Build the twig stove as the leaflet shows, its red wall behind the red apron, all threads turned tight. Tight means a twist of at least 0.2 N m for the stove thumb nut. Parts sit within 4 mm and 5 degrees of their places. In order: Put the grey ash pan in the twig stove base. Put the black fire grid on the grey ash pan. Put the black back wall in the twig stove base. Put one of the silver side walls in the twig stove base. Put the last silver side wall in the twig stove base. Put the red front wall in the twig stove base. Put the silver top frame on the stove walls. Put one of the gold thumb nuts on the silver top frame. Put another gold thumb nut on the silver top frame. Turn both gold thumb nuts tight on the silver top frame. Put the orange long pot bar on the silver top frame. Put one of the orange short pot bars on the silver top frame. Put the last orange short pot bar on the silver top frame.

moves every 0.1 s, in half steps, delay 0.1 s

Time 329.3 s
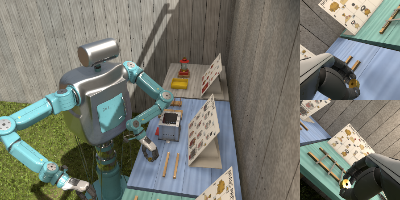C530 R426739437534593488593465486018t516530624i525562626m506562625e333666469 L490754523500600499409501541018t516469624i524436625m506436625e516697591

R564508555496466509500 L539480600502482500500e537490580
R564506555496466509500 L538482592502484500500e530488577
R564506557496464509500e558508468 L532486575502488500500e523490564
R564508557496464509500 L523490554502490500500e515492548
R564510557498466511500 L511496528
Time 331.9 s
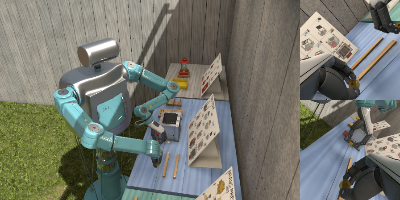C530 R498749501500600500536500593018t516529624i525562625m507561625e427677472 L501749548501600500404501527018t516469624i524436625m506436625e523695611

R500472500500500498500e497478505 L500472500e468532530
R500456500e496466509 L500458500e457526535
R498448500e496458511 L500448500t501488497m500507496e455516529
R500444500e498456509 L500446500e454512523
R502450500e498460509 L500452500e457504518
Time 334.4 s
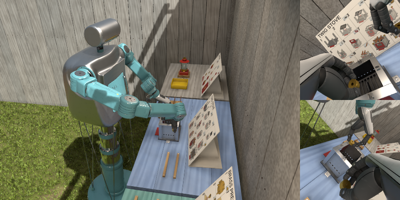C530 R528729560500600500498500600018t515529624i524562625m506562625e472660513 L512729605500600500401500488018t516469624i524437625m506437624e481702675

B496513540
B497509527
B499504512
hold
hold
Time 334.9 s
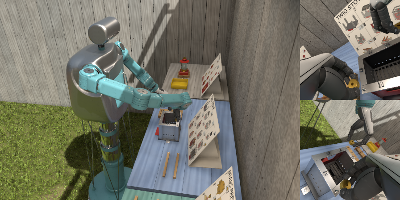C530 R532729579500600500487500599018t515529624i524562625m506562625e479660522 L511729622500600500403500477018t516469624i524437625m506437624e474702685

hold
hold
R500510502 L500510502
R502522500 L502520500
R502524500 L502524500
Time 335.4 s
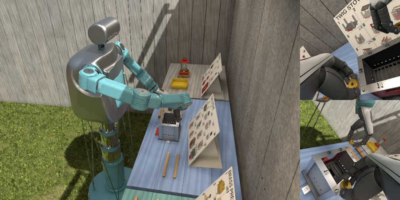C530 R532730578500600500487500599018t515529624i524562625m506562625e479662523 L511730621500600500403500477018t516469624i524437625m506437624e474703685

R502518500 L500520500
R500510500
R500504500 L500502500
Rt502515496i498490497m500496499
hold
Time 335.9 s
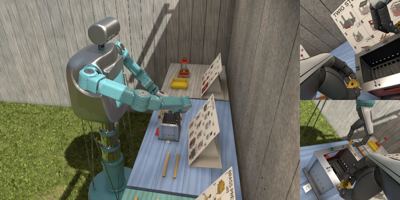C530 R532734578500600500487500599018t515529624i524562625m506562625e479663524 L512734621500600500403500478018t516469624i524437625m506437624e473703685

R500500500 L500502500
R502504500500502498500 L498506499
R501508498 L498510499
R500508498 L498508499
Lt499487496m500505498
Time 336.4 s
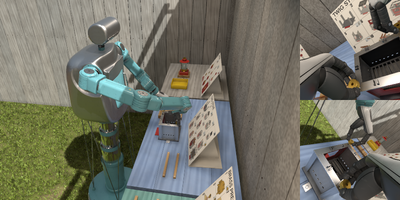C530 R532735578501600500488500599018t515530624i524562626m506562625e479664524 L511735621500600500403500477018t516469624i524437625m506437624e472704686

hold
hold
hold
R500500500
R502502500 L500502500
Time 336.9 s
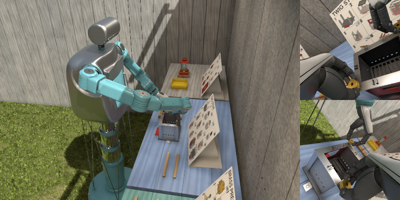C530 R532735578501600500488500599018t515530624i524562626m506562625e479664524 L511735621500600500403500478018t514469624i524437625m506436624e472704686

hold
R500502500 L500504500
R500504500
L500502500t502488496
L500502500
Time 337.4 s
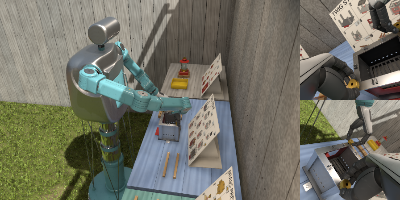C530 R532736578501600500488500599018t515530624i524562626m506562625e479664525 L511736621500600500403500478018t514469624i524437625m506436624e472704686

L500502500
L500502500
R500502500 L500502500
L500502500
R500502500
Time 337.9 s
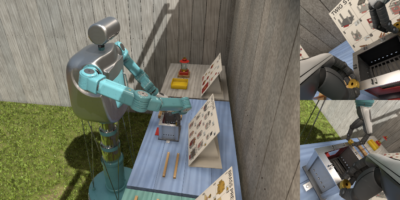C530 R532736578501600500488500599018t516530624i524562626m506562625e479664525 L511737621500600500403500478018t515469624i524437625m506436624e472704686

hold
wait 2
R500502500
L500502500
R502504500 L500504500
R502504500
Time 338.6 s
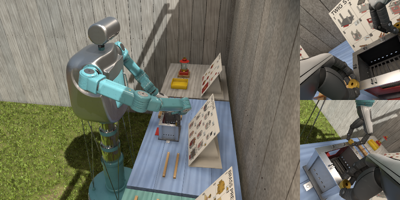C530 R532737578501600500488500599018t516529624i524562626m506562625e479665525 L511737621500600500403500478018t515469624i524437625m506436624e471704686

L502502501
R500504500 L502504500
hold
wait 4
Re494522501
Re490534502
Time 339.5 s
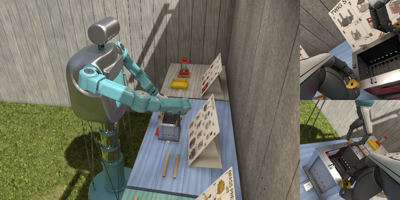C530 R532737578501600500488500599018t516529624i524562626m506562625e478667525 L511737621500600500403500477018t515469624i524437625m506437624e471704686

Re489536505
Re489532507
Re490532509
Re490530510
Re489530513
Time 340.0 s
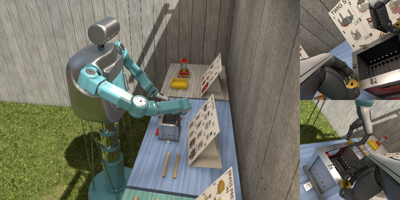C530 R532737578501600500488500599017t516529624i524562626m506562625e475675527 L511737621500600500403500477018t515469624i524437625m506437624e471704686

R500504500498512500500e484532502 L500502500500512502500
R500506500498544500500 L500502502500544502500
R500506500498576500500e453538439 L502502500500576500500
R498506500500594500500e439556448 L502502500500596500500
R500506500502598500500e431574479 L500502500498600500500
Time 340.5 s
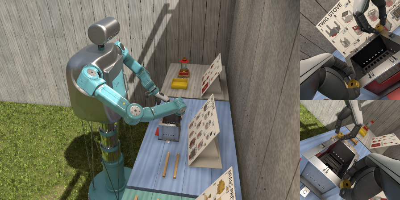C530 R532737578500600499535501594017t515529624i524562625m506562625e466685519 L511737621500600501403500526017t516469624i524437625m506437624e473696699

R500504500502586500500e438574508 L500502500498586500500
R501504504501570498500e441578546 L500502500498570500500
R503502505500564498500e432594606 L502502500499564502500
R502502501500564500500e427588648 L500504500500568502500
R500506498500546502500e450550612 L500502500499576502500
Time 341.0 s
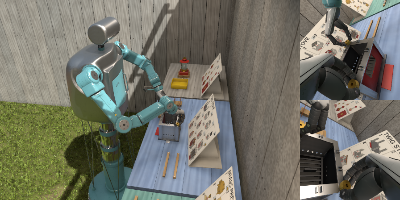C530 R533737578501600500586499551018t514528625i524560625m506561625e449707537 L511737621500600501442499582017t516470624i524437625m506437624e478682710

R499506496 L500502500499578502500e538446504
Rt505516496m501497499 L501502498498552500500
hold
R500504500500502500500 Lt499487497i499506498m501504499
hold
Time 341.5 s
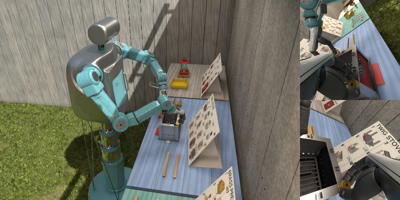C530 R533737578500600500590500544018t515528625i524561625m507561625e447708543 L511737621500600500476500597017t516470624i524437625m506437624e483675711

hold
R500500500
hold
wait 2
R502502500t503514496i498491497
Rt501506499i499496499m500499500
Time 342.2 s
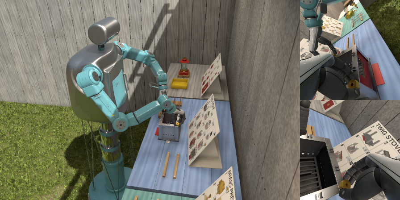C530 R533737578500600501590500544020t515527625i524562626m507562625e447708543 L511737621500600500476500597018t515470624i524438624m507437624e483675711

Rt500499500i500501500m500501500
Ri500501500
Rt500499500i500502500m500502500
Rt500498500i500502500m500503500
Rt500497500i500504500m500504500 Lt501486496m500504499
R500500500t500494500i500508500m500508500
Rt500497500m500506500
hold
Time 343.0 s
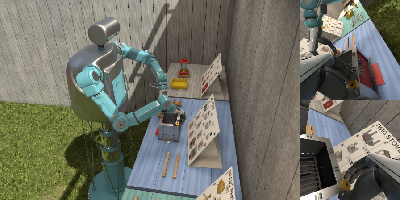C530 R533737578500600501590500543032t515522625i524569626m507569625e447708543 L511737621500600500476500597018t515470624i524438624m507437624e483675711

hold
Rt500501500
hold
R500488500500494500500
R500470498500484500500
R505456503503480493500
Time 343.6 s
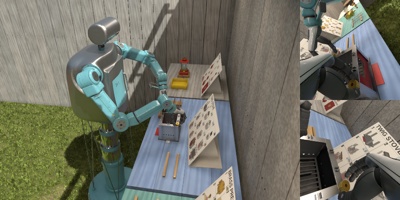C530 R533734578500600501588500548034t515522625i524572626m507571625e448708542 L511737621500600500476500597018t515470624i524438624m507437624e483675711

R513448511509482486500
R521450522513488476500
R527460527518492471500
R528466531519496469500
R528468531519498469500
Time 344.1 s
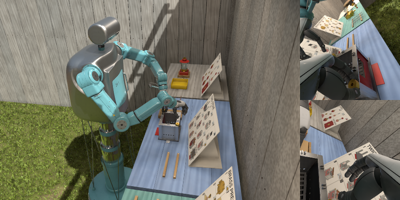C530 R539722584521597513579475556034t515522625i524572626m507571625e448708542 L511737621500600500476500597018t515470624i524438624m507437624e483675711

R528468531521498466500
R528468531521496466500
R529468528519496469500
R529470528519496469500
R524476525516498474500
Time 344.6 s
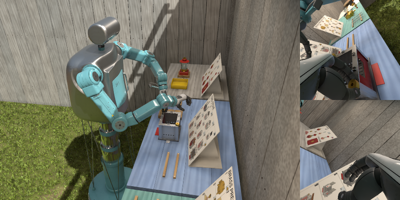C530 R548712593548582531565443551034t515522625i524572626m507571625e445709545 L511737621500600500476500597018t515470624i524438624m507437624e483675711

R517482519512498481500
R509490510507500488500
hold
hold
R502500500 Lt502486496
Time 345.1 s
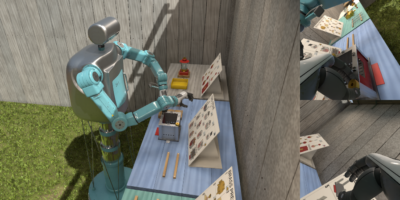C530 R550710596555575536559434547034t515522625i524572626m507571625e445709546 L511737621500600500476500597018t515470624i524438624m507437624e483675711

hold
R500494502501498498500
R499486506505496495500
R500478510506496490500
R501470512509494486500
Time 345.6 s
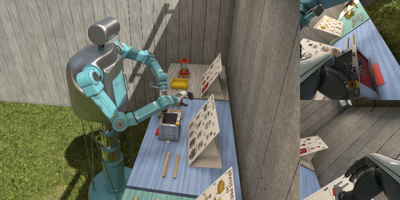C530 R550707597557572539555431547034t515522625i524572626m507571625e446709545 L511737621500600500476500597018t516470624i524438624m507437624e483675711

R501462514512494483500
R501456514514494482500
R501448514518496479500
R501442512519498477500e507496484
R501438506522500479500e508494482
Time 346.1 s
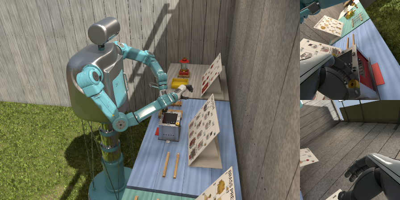C530 R551693601567554550540416538034t515522625i524572626m507571625e447708542 L511737621500600500476500597018t516470624i524438624m507437624e483675711

R504436499524502478500e509494484
R504438493526506480500e507494486
R509442484527510484500e507494486
R513448476526514488500e507494484
R518460469525518494500e507494484
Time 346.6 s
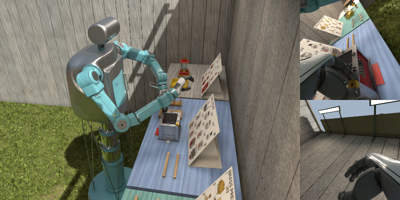C530 R553676598578530554527405515034t515522625i524572626m507571625e449707538 L511737621500600500476500597018t516470624i524438624m507437624e483675711

R521472464525520502500e507494486
R524488460523524509500e505494487
R525506459518524516500e505494487
R526524463514522524500e507494486
R525542467508520533500e507492484
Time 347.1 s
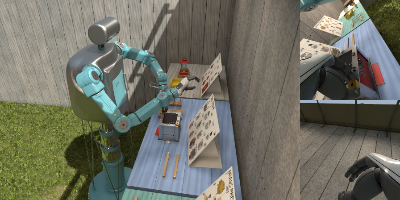C530 R560675588585530543537408491034t515522625i524572626m507571625e451705534 L511737621500600500476500597018t516470624i524438624m507437624e483675711

R519560475503518538500e507492484
R510574481498514544500e506492482
R499584488493508549500e506492482
R489588496487502550500e508490482
R479590499483496551500e508488482
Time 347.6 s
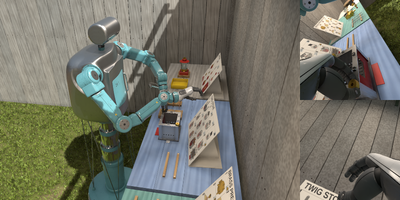C530 R561696583570564532570429488034t515522625i524572626m507571625e452703530 L511737621500600500476500597018t516470624i524438624m507437624e483675711

R471584498477490551500e510486481
R464574496472484548500e512486481
R457566493469480544500e513484478
R453554492468474540500e513482478
R451544491469470536500e512482481
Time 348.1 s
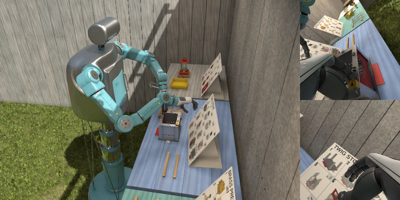C530 R549717582532593519592465515034t515522625i524572626m507571625e455699525 L511737621500600500476500597018t516470624i524438624m507437624e483675711

R453536490472470531500e510482483
R455528490478470528500e510484483
R458520489481472525500e509486486
R461514492484474520500e508490490
R470508493489478515500e506490492
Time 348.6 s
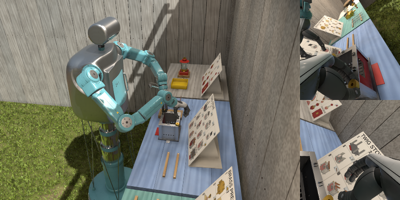C530 R536724579506600504590493544034t515522625i524572626m507571625e457695521 L511737621500600500476500597018t516470624i524438624m507437624e483675711

R478506495493484512500
R487504497496490507500
R493502497
hold
hold
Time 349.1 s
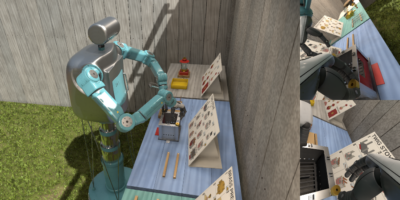C530 R532725578500600500586500552034t515522625i524572626m507571625e458694519 L511737621500600500476500597018t516470624i524438624m507437624e483675711

hold
R502504501
R500508500
R500512500
R500512498
R500512500
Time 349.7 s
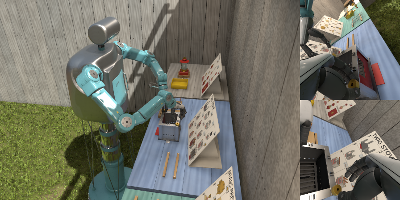C530 R532727578500600500586500551034t515522625i524572626m507571625e457695520 L511737621500600500476500597018t516470624i524438624m507437624e483675711

R500512500 Lt502485496i499505499
R500512500
R500512500
R500512500
R500512500
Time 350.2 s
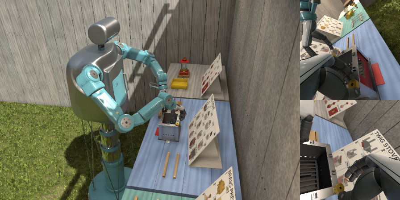C530 R532731578500600500586500551034t515522625i524572626m507571625e456696520 L511737621500600500476500597018t516470624i524437625m507437624e483675711

R500512500
R500512498
R500512498499500502500
R500512498
R500512500500500500500
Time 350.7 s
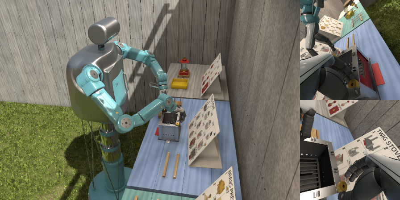C530 R532734578499600500586501551034t515522625i524572626m507571625e456696521 L511737621500600500476500597018t516470624i524437625m507437624e483675711

R500512500
R502512500
R502512500
R500512500
R500510498
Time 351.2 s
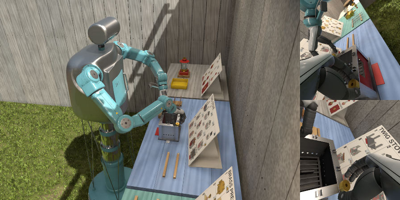C530 R532737578500600500586500551034t515522625i524572626m507571625e455697521 L511737621500600500476500597018t516470624i524437625m507437624e483675711

R500508498
hold
hold
R502500500t500502500i499498500m499499500
Rt500506500i499494500m499495500
Rt500506500i500494500m500495500
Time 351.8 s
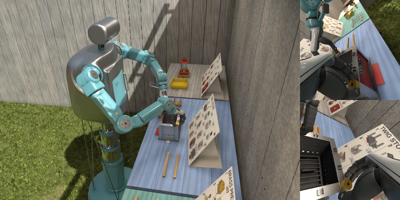C530 R532738578500600500586500551030t515525625i524569626m506570625e455698521 L511737621500600500476500597018t516470624i524437625m507437624e483675711

Rt500506500i500494500m500495500
Rt500502499i500498499m500499499
Rt501506498i500497499m500498499
Rt501512496i499495498m500496498
Rt501516495i499493498m500494498
Rt501514496
R502498500500516500500 L500502498500516500500
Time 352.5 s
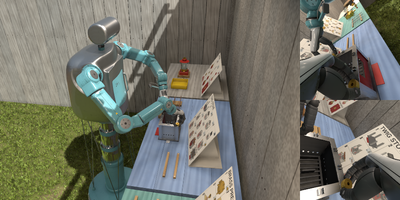C530 R532738578500600500586500551018t515530624i524564625m506564624e455698521 L511737621500600500476500597018t516470624i524437625m507437624e483675711

R502498500500544500500 L500502498500540500500
R500500502500566500500t502514496 L500502498500558500500
R502500501500578500500 L499502496500570500500
R502498500498586499500 L499504496500572500500t500493498i499503499m500502499
R502498500498588499500 L497502497500568502500t499500500i500499500m500499500
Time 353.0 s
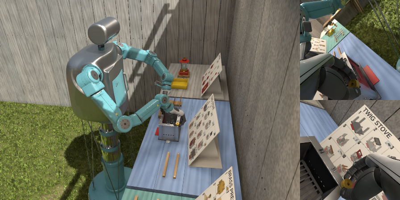C530 R532738578499600500600501495018t515530624i524563625m506563624e452704533 L512737621500600500527500596018t517470624i524437625m507437624e489673705

R502500500498582500500t501506498i499497499m500498499 L497502497500548502500t499501500
R502500500498574500500t499500500i500501500m500501500e517494564 L500502498500522500500t500501500i500498500m500498500
R500498500498552499500t500499500 Lt500501500i500497500m500497500
Rt500499500i500502500m500502500
R500500500500504500500 Lm500499500
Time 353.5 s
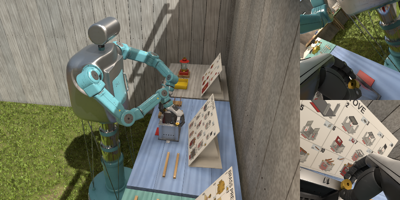C530 R532738578500600500583500444022t514527624i524565625m506565624e454704547 L511738621500600500547500588024t517473625i524434625m507434624e491674701

hold
Lt499500499
Rt501501500
Re505496495
hold
R500500500500492500500t501501499e507494478 L500502502500492500500
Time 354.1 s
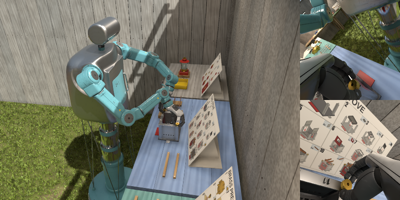C530 R532738578500600500583500444023t514527624i524566625m506566624e455703546 L511738621500600500547500588025t516474624i524433625m507434624e491674700

R500500500500462500500e504494448 L500502502502462500500
R500500498500432500500 L500502502502430500500
R500500498500414502500 L498500500500412500500m500499500e462504548
R500500498500404502500 L496500499498406500500t499501501m500499501e447534539
R500500500502398500500 L497500497498402500500i500499501e431570520
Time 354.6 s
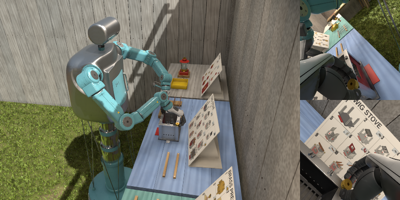C530 R532738578499600499600501502023t515528623i524566625m506566624e455701528 L511738621500600501488499599026t516474624i524433625m507433625e483676710

R500500500502394500500t499500501e507466433 L500500498500396500500i500499500e425588497
R500500498502396501500 L502500501501392498500i500499500
R501500498502396501500 L505500503501394498500
R504500499502398501500 L504500501500396498500
R502498500504398501500 L502500501500396498500
